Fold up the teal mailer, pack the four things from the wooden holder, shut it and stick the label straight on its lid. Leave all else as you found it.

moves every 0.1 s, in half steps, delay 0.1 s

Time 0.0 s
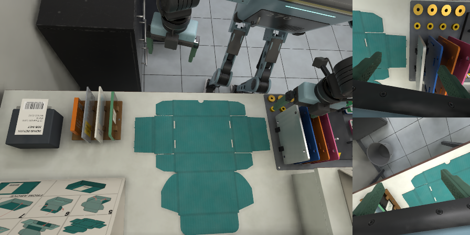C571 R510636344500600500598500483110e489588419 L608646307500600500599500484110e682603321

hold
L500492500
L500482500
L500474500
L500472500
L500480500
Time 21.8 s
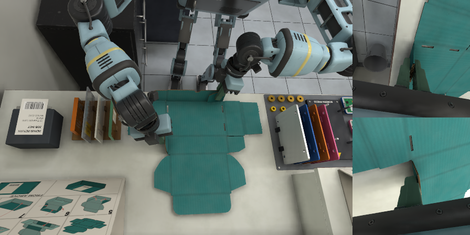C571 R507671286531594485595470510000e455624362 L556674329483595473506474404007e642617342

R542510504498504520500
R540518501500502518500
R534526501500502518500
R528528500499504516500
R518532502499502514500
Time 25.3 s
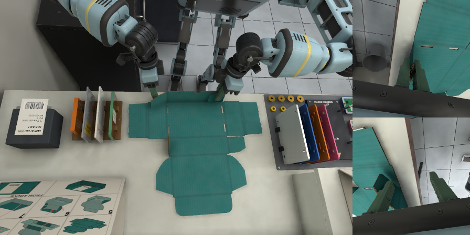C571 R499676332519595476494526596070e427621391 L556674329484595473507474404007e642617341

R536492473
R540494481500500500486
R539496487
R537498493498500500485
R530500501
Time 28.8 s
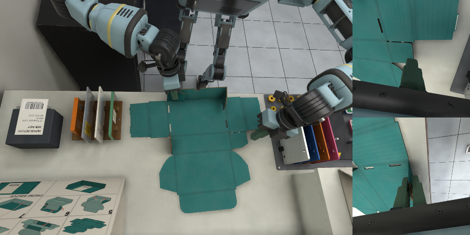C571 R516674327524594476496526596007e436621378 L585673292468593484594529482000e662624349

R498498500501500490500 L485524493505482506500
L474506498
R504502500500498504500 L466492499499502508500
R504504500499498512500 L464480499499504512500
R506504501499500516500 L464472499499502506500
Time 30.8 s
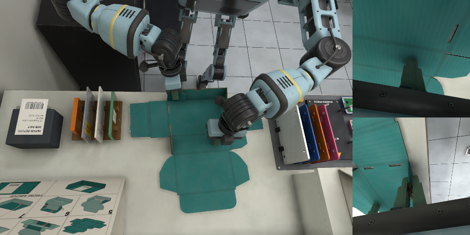C571 R516674327520595476495525597007e438621376 L554679288497598483600504503000e620621340

hold
L506498503
L535488511499500508500e554490499
R500500500 L567476520499500514500e604486505
L582470525498500518500e619492512
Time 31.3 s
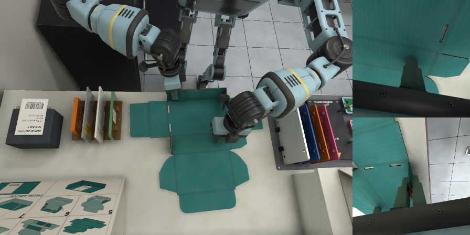C571 R516674327520595476495526597007e438621376 L559678290494598482600507503000e626620339

L582470527500498518500e617498522
L582472527500498518500e616498532
R498500500500500500500 L578478525500500518500
R496496500501500492500 L571500512498500518500
R496494500502500482500 L556526497499500516500
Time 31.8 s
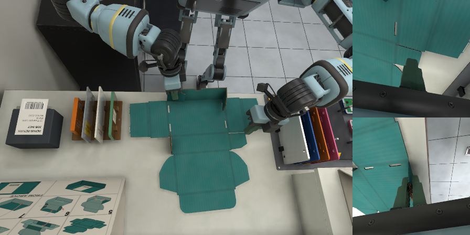C571 R516674327520595476495526597007e438621376 L581670297477595481597524504000e657619346

R494494499504500476500 L531542485501500514500
R494494499504500476500 L506542480501500510500
R496496498501500484500e484502521 L485526487
L472506494500500504500
R502504500499500508500 L468490497499502508500
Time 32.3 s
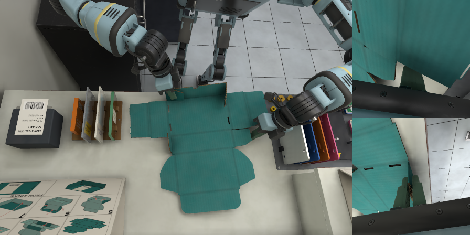C571 R515672327536591477499525597007e432623383 L584679294467592481594534504000e664627350

R506508501498500520500 L468482497499502512500
R510506501496500524500 L462470497499500506500
R510504501496500522500 L458468498500500496500
R504504500497498512500 L456468498499498486500e450466476
L456474496502496480500e434462472
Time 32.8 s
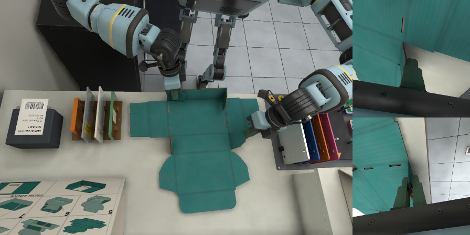C571 R516674327520595476495526597007e437621376 L575673293465592480593536503000e659625347

L454484496502496478500
L456498496502496478500
L458510496502496480500
L460516497502498482500
R500500500500500502500 L466524497502498482500
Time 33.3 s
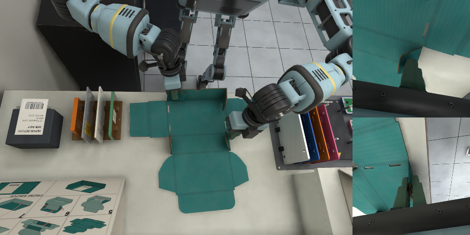C571 R516674327520595475495526596007e438621376 L563671292485597481598516508000e640618341

L472530498501496484500
L480534498501498486500
L486532497501498490500
L494520497
L498508500
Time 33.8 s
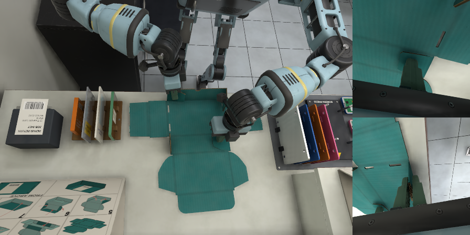C571 R516674327519595475495526596007e438621376 L557678291498598482599504510000e625620340

hold
hold
L502486500500502500500
L506464499500504500500e508474501
L516446497
L526444500502502500520
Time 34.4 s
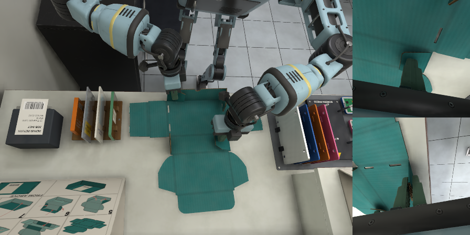C571 R516674327519595475495526596007e438621376 L558673291498598482600504508000e625618340

L528456502514500499500
L528470502526500498536
L526478504532500497500
L524482504530500499500
R500500500 L514508503522500500494
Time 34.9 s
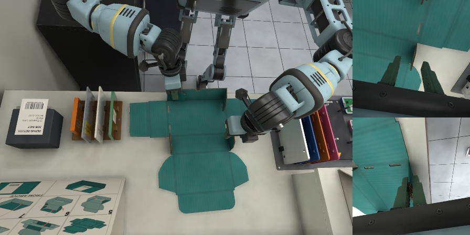C571 R516674327519595475495526596007e438621376 L566663291499600502600501509040e626613340

L504536502514500499475
L500540500
L500528500
L500516500
hold
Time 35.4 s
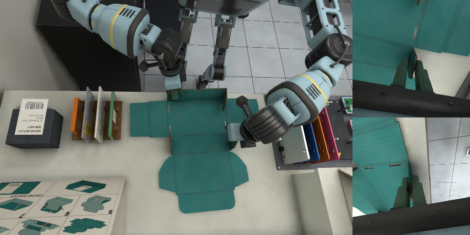C571 R516674327519595475495526596007e438621376 L567670292499599511600500508015e623618340

hold
L500500500500500500485
hold
hold
hold
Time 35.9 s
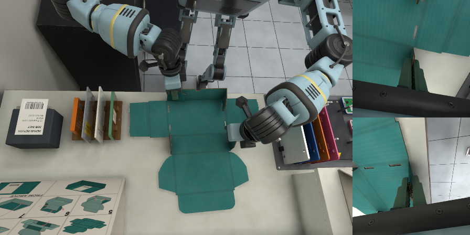C571 R516674327519595475495526596007e438621376 L567671292499599510600500509002e623618340

hold
hold
R498500504500496502519
R495496508500492502539
R490486505
R482476500500498500533 L500500500498500500500
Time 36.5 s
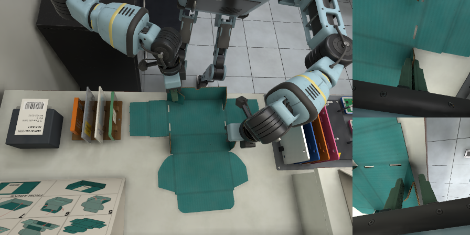C571 R515673328519595476491526596037e437620376 L567671292499599510600500508002e623618340

R474464502 L500498502490500499500e516490499
R469458505 L499496506480500498500e534484501
R473458506 L501496510474500498500
R482464502502504500496 L501496512468500497500
R491478489508524501500e507482493 L499496512464500497500
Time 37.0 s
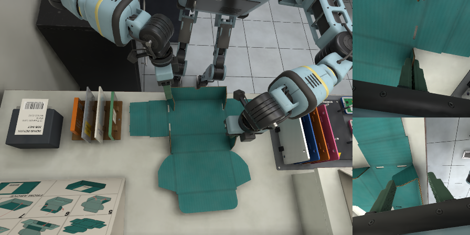C571 R508663329519595476492526596063e433617382 L567670294501600494600500509002e629616340

R498492474512544501496e527480472 L499496514464500497500
R501498468514552503500e535484463 L499498514464500497500
R501500468514554503497e533490465 L499500512464500499500
R501498470514556501500e533492467 L499504514464500497500
R503496468514556501496e537488467 L499500514464500497500
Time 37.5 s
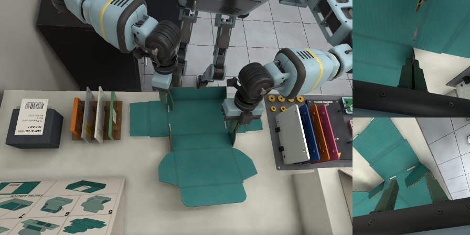C571 R508661322509598482533514593052e439613375 L567669297503592461600500509002e637612341

R503498468514554503500 L499502514464500497500
R503502468514554503497 L499504512466500497500
R503504470514554503500 L499506514470502497500
R505504468512554503496 L497502512474502498500e490494499
R507506468512554501500 L499502506484500499500e490496499
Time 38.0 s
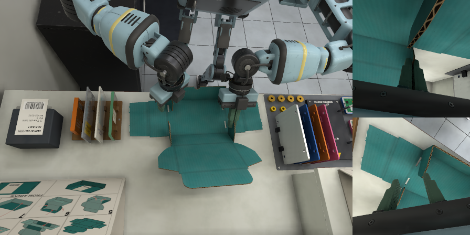C571 R509661313500600494576504565041e449611367 L566669301505575435600501508002e638611341

R507508470514554501497
R505510470514554503500 L500500498498500500500
R506510472512552503500e538500479
R506508478510542501500e531496485
R504504482506532501500
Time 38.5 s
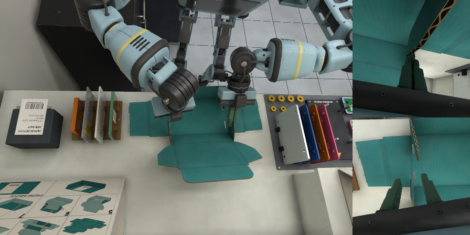C571 R511664306498600508598500520038e461611359 L566670302505572431600501508002e637611341

R503504490504516500500
R500504498502504500497
R500500500
L500500500
hold
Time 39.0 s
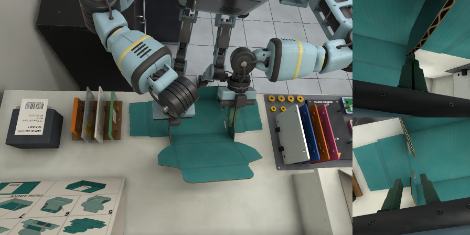C571 R511664304499599511600500509035e464611358 L566669302505572431600501508002e637610341

hold
R502512480502500500497
R503522462504500500483
R505526460504498500500
R503522466
R502512480
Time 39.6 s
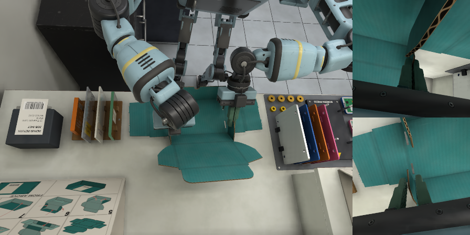C571 R512669297499599514600500510018e473615354 L566670302505572431600501508002e637610341

R501504494
hold
R500500500500500500482
hold
R500500500
hold
